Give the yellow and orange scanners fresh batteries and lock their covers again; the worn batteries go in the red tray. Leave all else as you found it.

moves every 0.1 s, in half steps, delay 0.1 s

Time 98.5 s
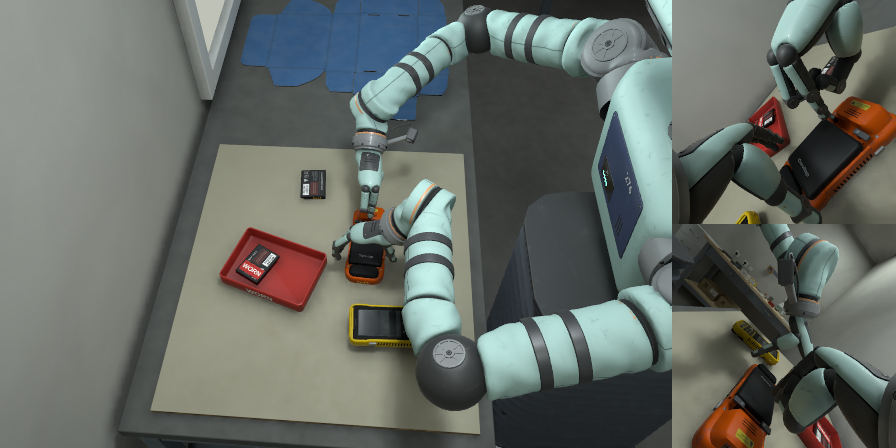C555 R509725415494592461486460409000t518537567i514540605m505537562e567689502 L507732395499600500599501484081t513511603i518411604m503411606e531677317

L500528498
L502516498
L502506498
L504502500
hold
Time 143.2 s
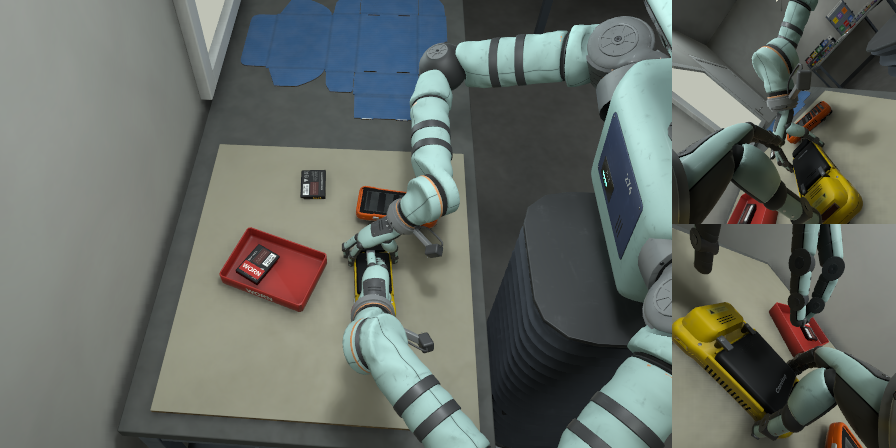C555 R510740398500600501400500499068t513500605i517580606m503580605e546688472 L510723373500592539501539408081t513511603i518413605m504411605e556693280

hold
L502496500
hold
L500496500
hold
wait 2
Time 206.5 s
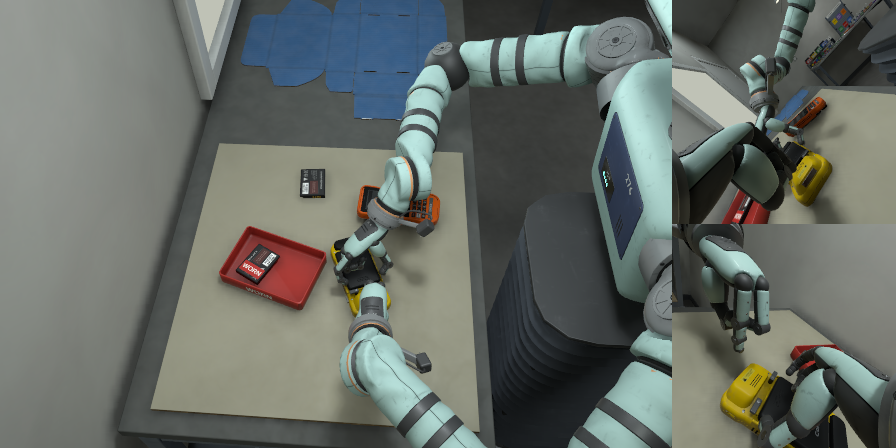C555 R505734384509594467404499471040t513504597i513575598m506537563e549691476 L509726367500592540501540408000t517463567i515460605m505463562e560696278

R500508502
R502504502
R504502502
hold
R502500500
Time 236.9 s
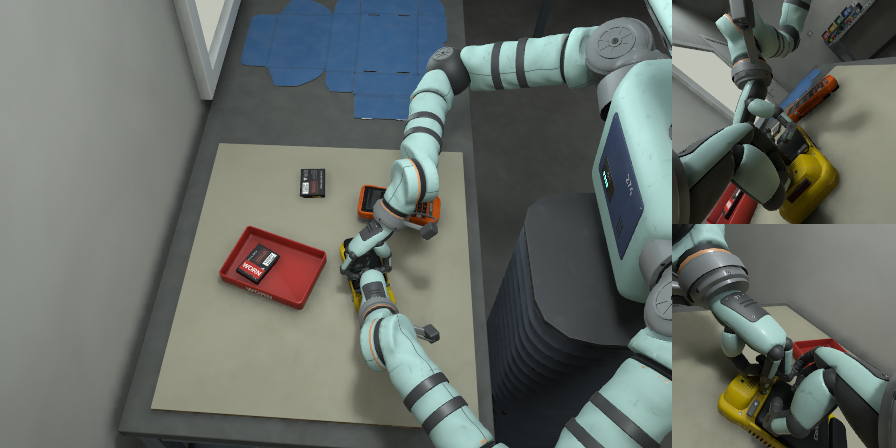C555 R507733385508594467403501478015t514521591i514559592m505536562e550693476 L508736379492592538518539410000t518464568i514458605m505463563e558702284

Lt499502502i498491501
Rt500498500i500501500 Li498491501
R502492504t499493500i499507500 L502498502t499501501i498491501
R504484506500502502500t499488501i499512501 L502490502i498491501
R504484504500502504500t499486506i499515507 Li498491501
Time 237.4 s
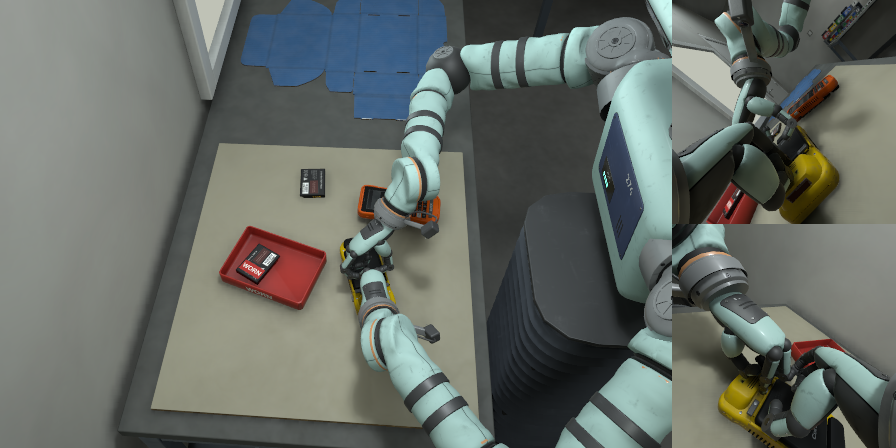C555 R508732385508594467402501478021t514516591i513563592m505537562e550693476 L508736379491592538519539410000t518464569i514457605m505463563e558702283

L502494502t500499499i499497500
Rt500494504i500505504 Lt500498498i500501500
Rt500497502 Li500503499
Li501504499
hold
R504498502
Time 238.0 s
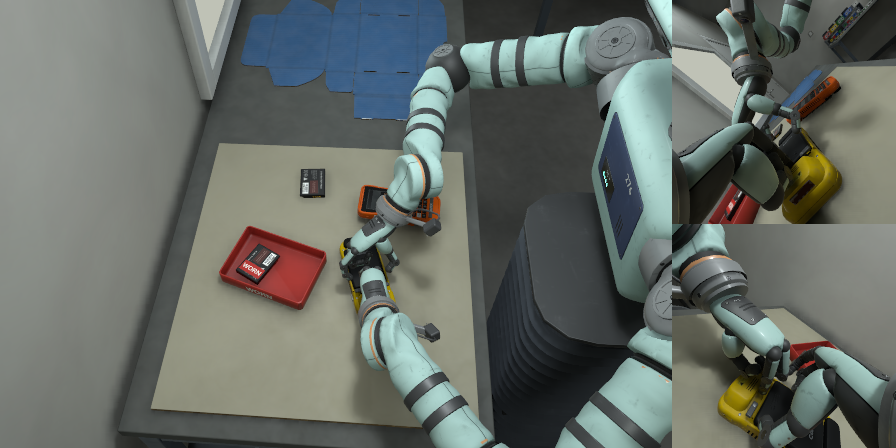C555 R508731385506594467402499479040t513504597i513576598m505537562e550692477 L508735379491592538518539410000t517463568i514458605m505463563e558701283

R506498500
hold
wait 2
Rt500499501i500501501
Rt500496504i500505504
Rt501491506i500509506
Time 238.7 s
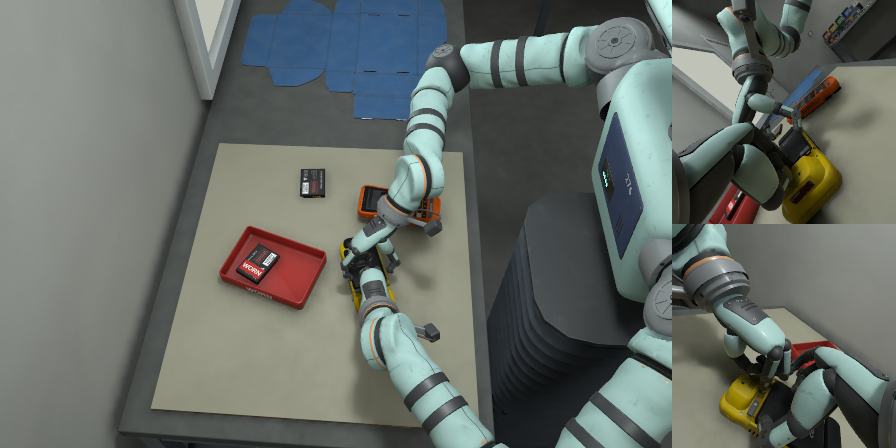C555 R508731385506594467402499478041t513503598i513577599m505537562e550692477 L508735379491592538518539410000t517463568i515459605m505463563e558701283

Rt501489504i500511504
Rt501492502
Rt499495500
hold
hold
R500500502t500501500i500496501 L502494502
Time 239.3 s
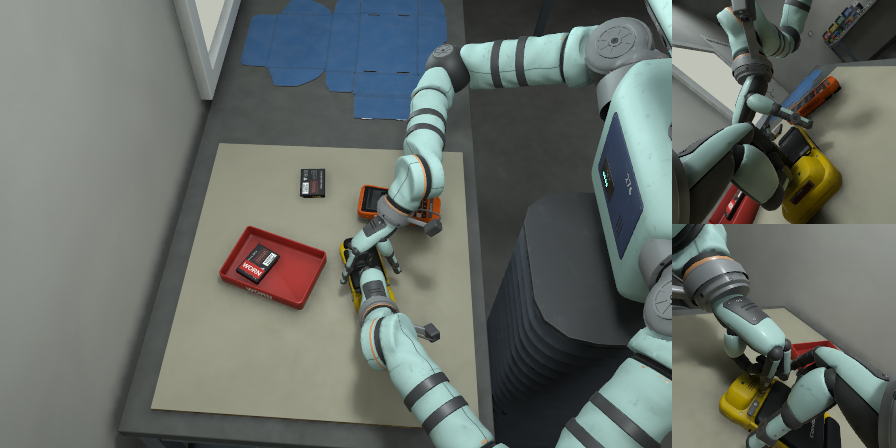C555 R508731385506594467402499478061t513490603i513589604m505537562e550692477 L508735379491592538518539410000t517463568i515459605m505463563e558701283

R500504502t500506501i500491501 L502494504
Rt500508501i500491501 L502500504
Rt500508501 L502506502
Rt499507501i500494501 L502508502
R502498500t500521500i501479500m500500498 L502506502
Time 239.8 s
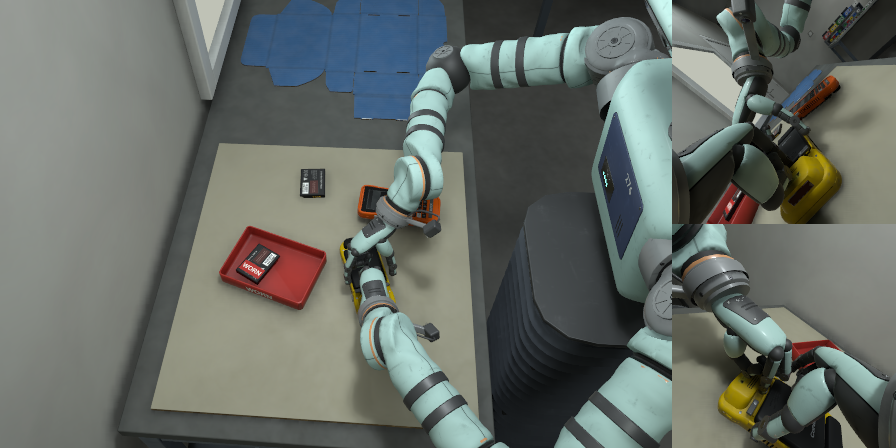C555 R508732385507594467402499479047t513498605i513579605m505537562e550693477 L508736380491592538518539410000t517463568i515460605m505463563e558702284

Rt500501500i500501500m501500500 L502506502
Rm500500501 L502510502500498500500
Rt500491499m500500501 L502512502
L502516504t501500500
Ri500501500 L502518504
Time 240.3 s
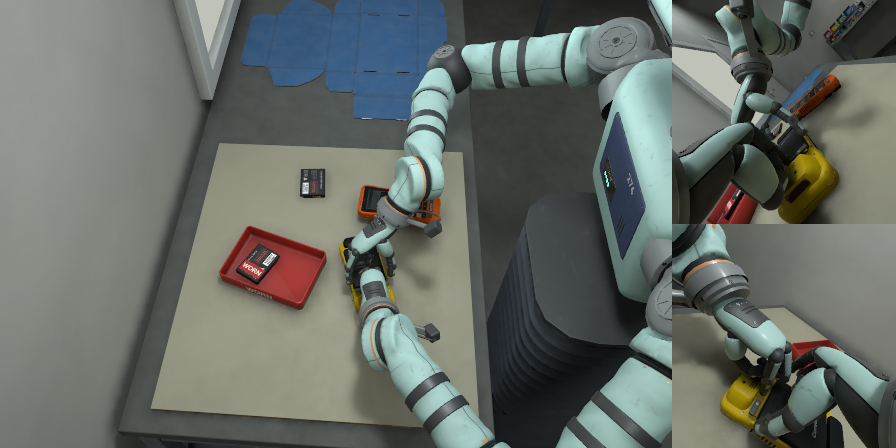C555 R508732385506594467402499478044t513501605i513578605m505537562e550693476 L508736380491592539519540410000t517463567i515459605m505463563e559703284

L502522504i499501500
hold
Lt500501501
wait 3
R498498502 Li500502499
R496496504 Lt500502501
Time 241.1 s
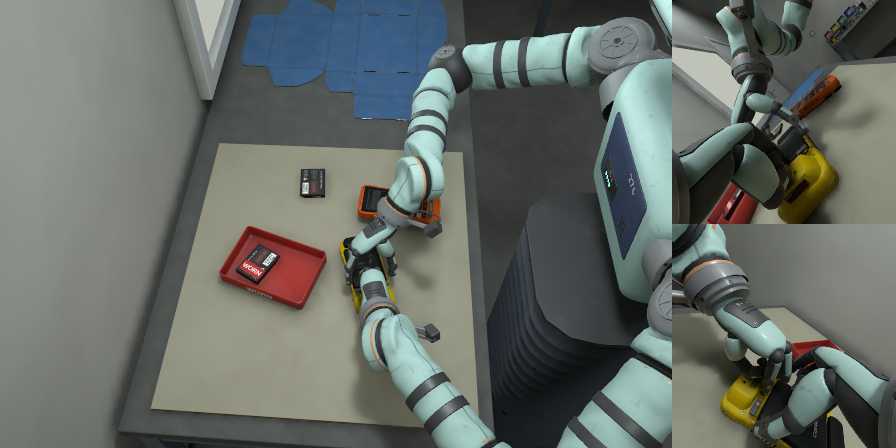C555 R508732385506594467402499478045t513500604i513579605m505537562e550693476 L508736380491592539519540411000t518462567i514459605m505463563e559703284

hold
R498498502
hold
hold
R500504502498500498500
R498512502
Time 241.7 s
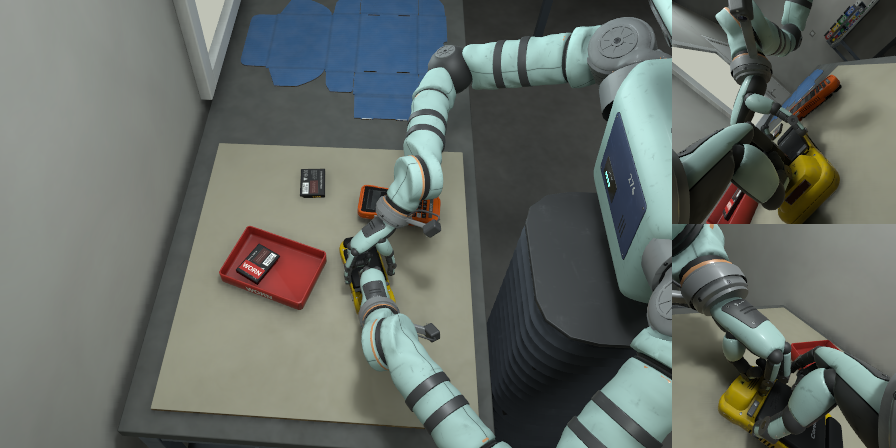C555 R508732385507594467402499478045t513500604i513579605m505537562e550693476 L508736380491592539519540410000t518463567i514460604m505463563e558703284

R498512502
R500508500
R500504500
R500502500
hold
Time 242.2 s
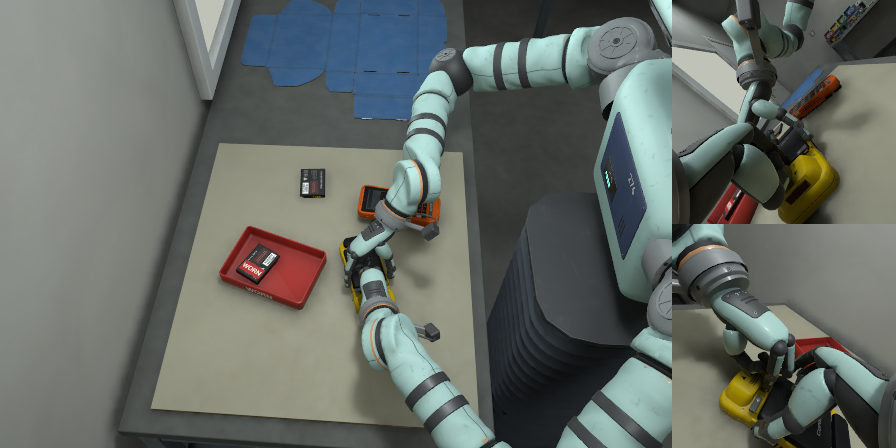C555 R508735385507594466402500479045t513500604i513579605m505537562e551695476 L508736380491592539519540410000t518463567i514460604m505463563e558703284

hold
Rt500503500i500498500 Lt499501501
Rt500506500i500496500 Li500501500
Ri500496500
Rt500505500i500496500 Li500502499
Rt500501500i500499500 Li500501499
Rt500507500i500493500m500500499
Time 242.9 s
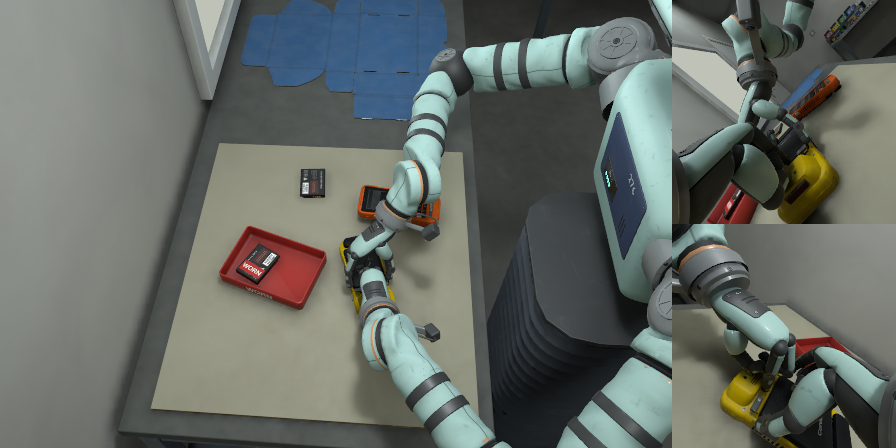C555 R508735385507594466402500478040t513504604i513575605m505537562e551695476 L508736380491592539519540410000t518463567i514460605m505463563e558703284

Lt500501501i500499500
Rt500508500i500493500m500500498 Li500501499
Rt500508500i501493500 Li499497501
Ri501493500 Li500503499
Rt500508500 Li500504499
Ri500493500 Li501505498
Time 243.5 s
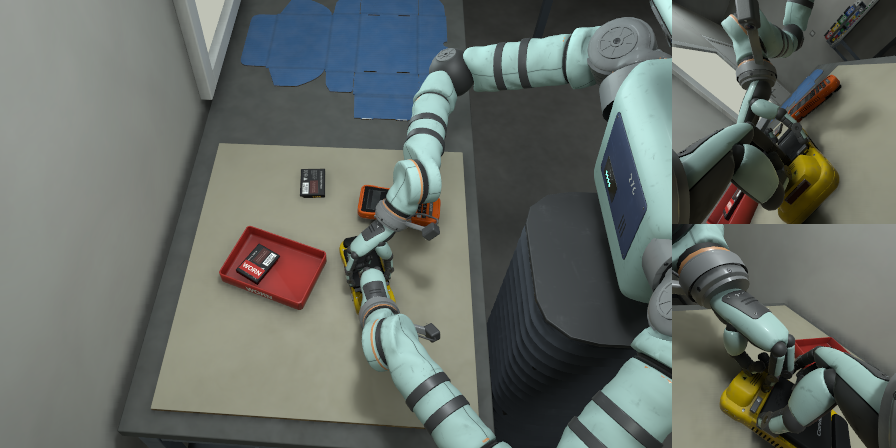C555 R508734385507594466402500478034t513508604i513571605m505537560e551695476 L508736380491592539519540411000t517463567i514460604m505463563e559703284

Li500502499
L502520502i500503498
Rt500503500i500497500 L502508502500500500500i501507497
R500498502t499497500i499503500m500500501 L502496502i501508497
R500486504t499493500i499508500m500500502 L502488500i502509497
R500476504t499492500i500508500 L504484500i501506498
R502480502i500505500 L504486500t500499500i501506497
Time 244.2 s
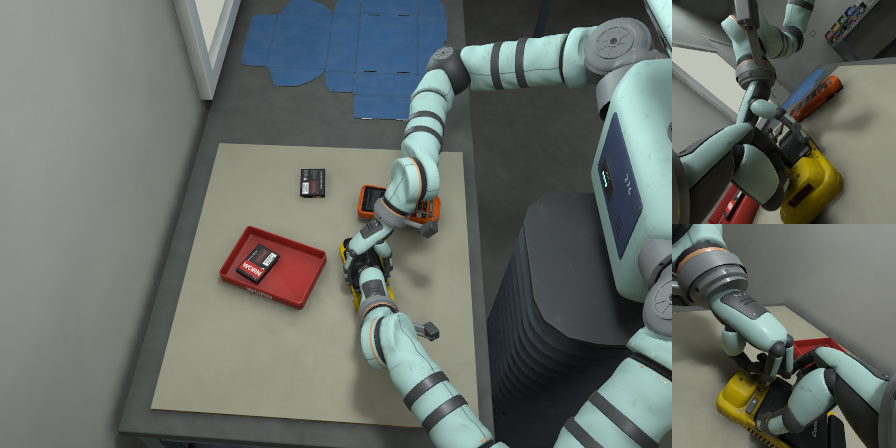C555 R507734386508594466402500478038t513505605i513574606m505537561e550694477 L508735380491592539519540411000t517464568i515464603m505463563e558702284

Rt500497500 Lt500499499i501505497
Li501505497
Li501503499
Rt500501500 Li500501499
Li500502499
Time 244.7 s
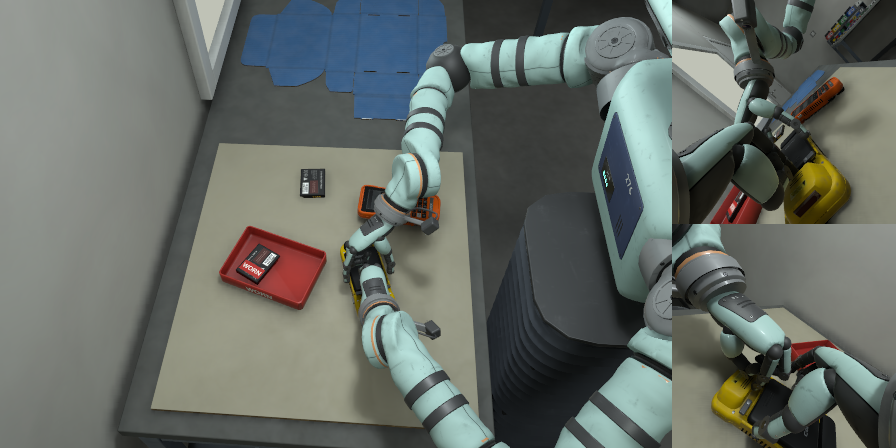C555 R507731386507594466402500478046t513499605i513579605m505537562e550693477 L508734380491592539519540411000t517463567i516469601m505463563e558701283

R504498500 Li499496502
R506498500 Li499494503
hold
Li499497501
Li499496501
Li499497501
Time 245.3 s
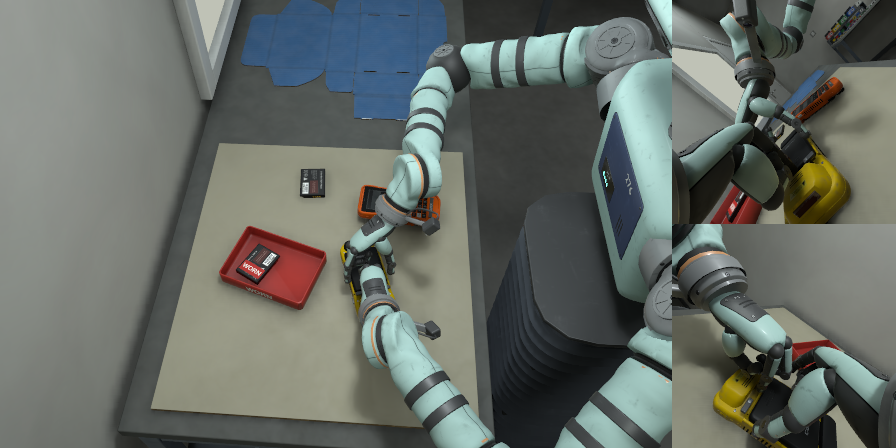C555 R508731385507594466402500478045t513500605i513579605m505537562e550693477 L508734380491592539519540411000t517463567i515463603m505463563e558701283

Li500499500
Rt500497500i500503500 Li500501500
Rt500494500i500507500
Rt500491499i500508499
Rt500492499i500506499 Li500498501
Ri500503499
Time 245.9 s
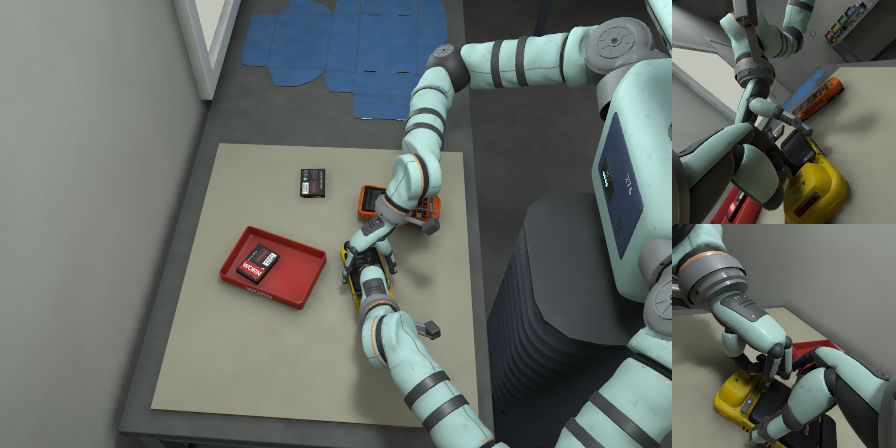C555 R508731386507594466402500478055t513494604i513586605m505537562e550693477 L508734380491592539519540411000t517463567i515462604m505463563e558701283

hold
hold
hold
hold
hold
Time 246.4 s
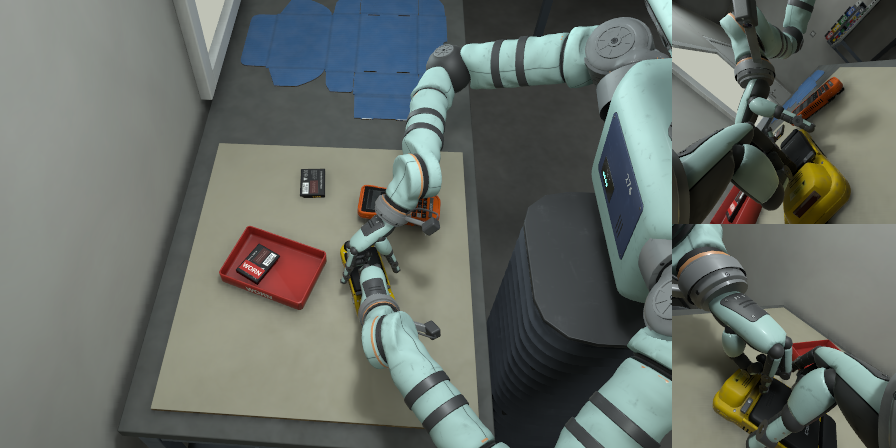C555 R508731386507594466402500478060t513489603i513587605m505537562e550693477 L508734380491592539519540411000t517463567i515459605m505463563e558702283

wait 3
R502498500t500502501i500499500 L504498500
R504500494500498500500t500509500i500494500 L506500494
R506502488t500513496i500489492 L506500488498500500500
Rt500513494i500491494 L504504492
R504498498500500502500t501518499i501487501m500500499 L502508498
R504502500t500499498i500502499m500500501 L502508502
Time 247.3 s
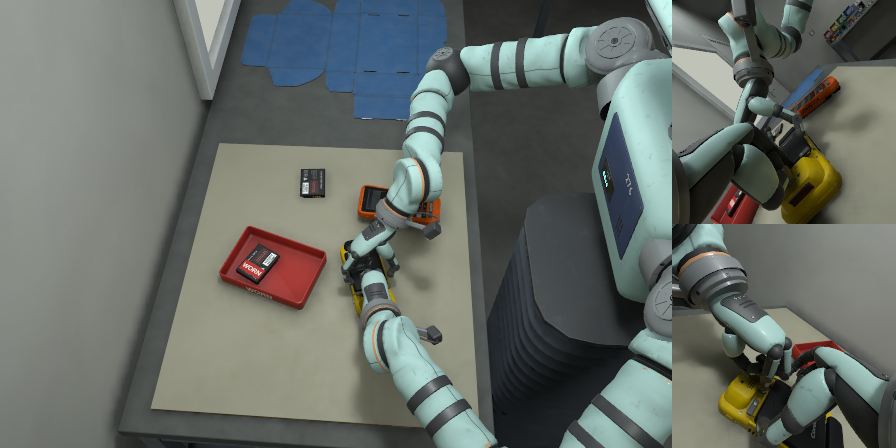C555 R508732384507594466403500478039t513504600i513574600m505537562e550693476 L509735378491592538519540410000t517463567i515459605m505463563e559701282

R502504500t500503497i500497498m500500501 L502506504
R502502500t501520494i502479493m500500498 L502506502i500501500
Rt500496498i500503497m500500499 L502510502
Rt500500499i500501500 L502514502
Rt500495495i500502493m500500501 L502518502
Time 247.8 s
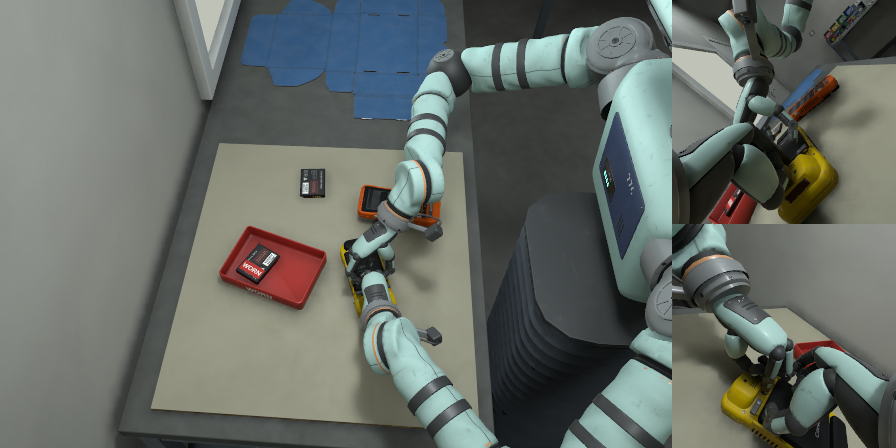C555 R509733383507594466403499478025t513513599i513565598m505537561e550694475 L509736378491592539519540410000t517462567i514459605m505463563e560702283

Rt500500494i500501493m500500501 L500520502
Rt499493498i499508499 L500522502t501501501i500502499
Rt499493501
Li500503499
hold
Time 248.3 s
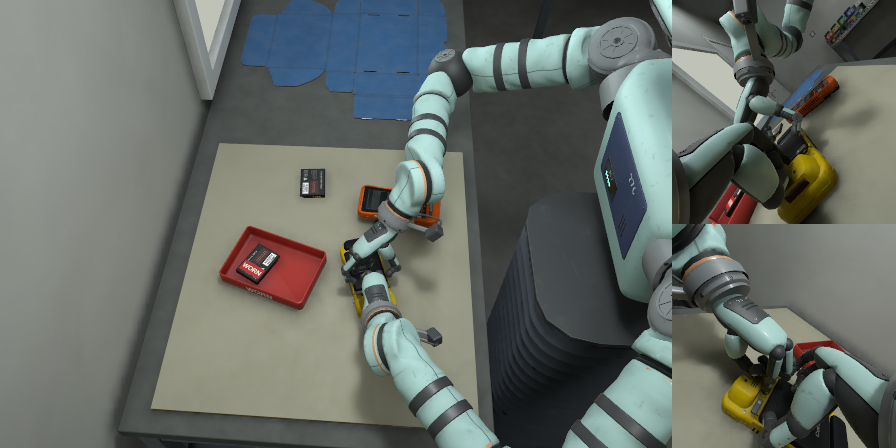C555 R509733383507594466403499478036t512506595i512573596m505537562e550694475 L509736378491591539519541411000t518462567i514458605m505463563e560703283

Li500502499
Lt500502501i500503499
Li500504499
R498496502
R496496502
Li501504499
hold
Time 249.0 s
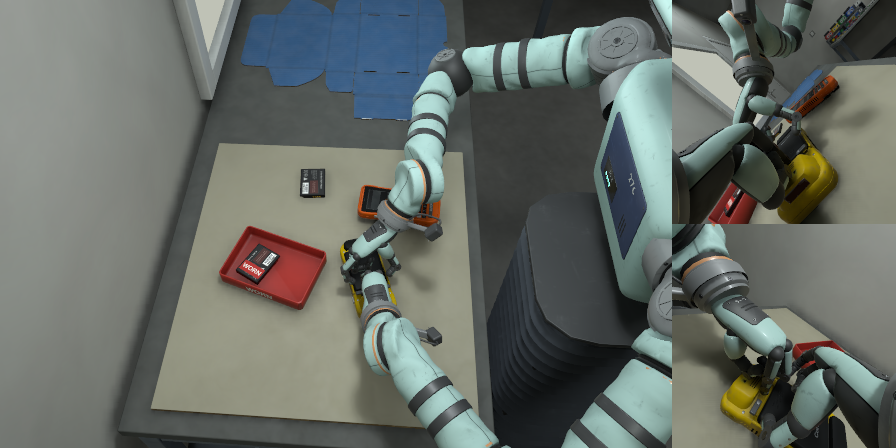C555 R509733384507594466403499478037t512505595i512573596m505537562e550694475 L509736378491592539519540410000t518462567i514459605m505463563e560703283

Lt500502502i501505498
Li500504499
R500502500500500498500 Li500504498
R500510500
R500514502502500498500
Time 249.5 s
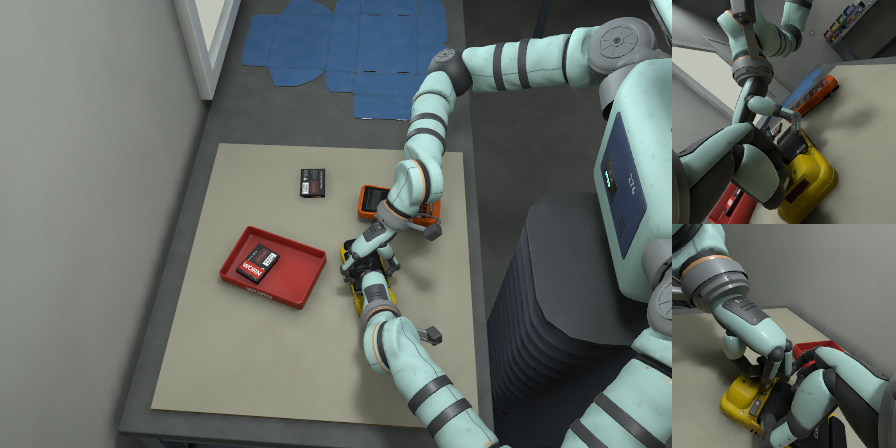C555 R509733384507594466403500478037t512505595i512573596m505537562e550694475 L509736378491592539519540410000t518463567i514459605m505463563e559702283

R500512500 Li501506498
R500508500 Li501505499
R500506500 Lt499502502i501506498
R500504500 Li500504498
hold
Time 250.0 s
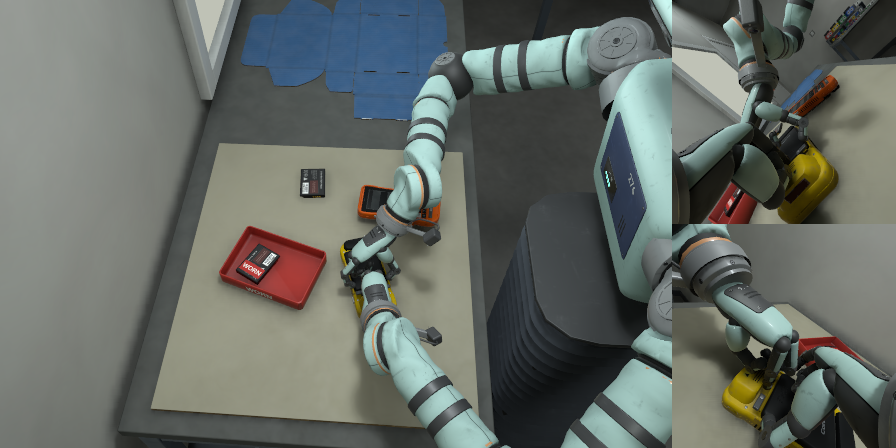C555 R509736383508594467403501478037t512505595i512574596m505537562e550696475 L509736378491592539519540410000t518462567i514460605m505463563e559703283

L500522502i500503499
R498502500t501504496i501494496
Rt501511495i501489495
Rt501511496i500499500
Rt500506501i501491500m500500499
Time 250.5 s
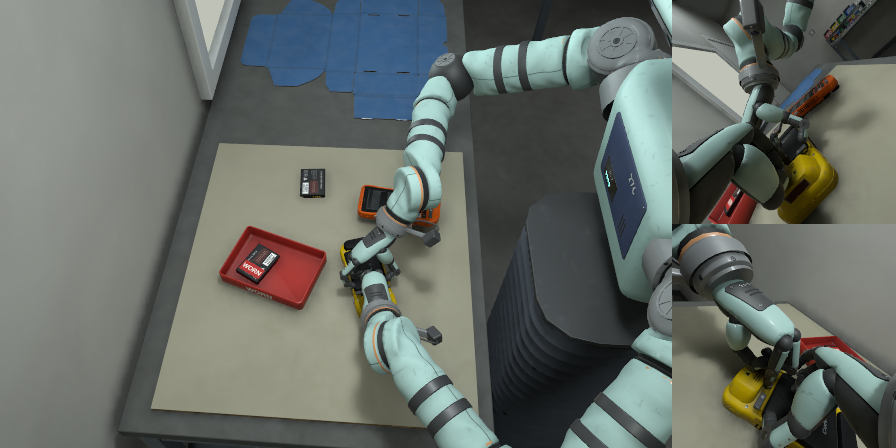C555 R509737383508594467403501478036t513507593i513573594m505537562e550696474 L509736378491592538520540410000t518463567i514460605m505463563e559702283

Rt501513500i502483498m500500497 Lt499503502
Rt501519498i503476495
Rt501521497m500500497
R500500500500500498500m500500497
hold
